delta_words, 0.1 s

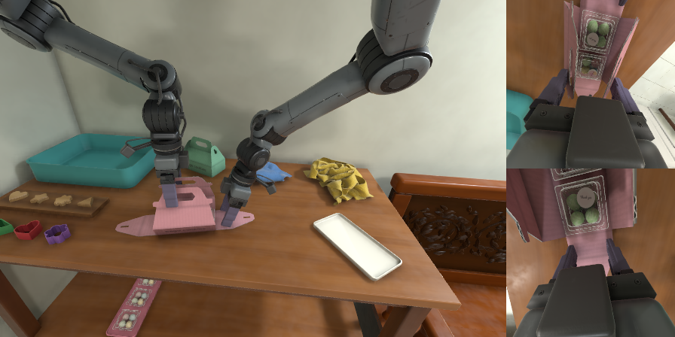R -62 457 542, -34 94 -6, -16 0 99, 57. L -197 366 521, 0 100 1, 15 1 -99, 84. Base. Camera 474, 2 48 88, 100 -4 0

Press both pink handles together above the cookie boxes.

R right 1 down 5 near 2 tipaway 0 close 1 L down 1 tipnear 1 close 10
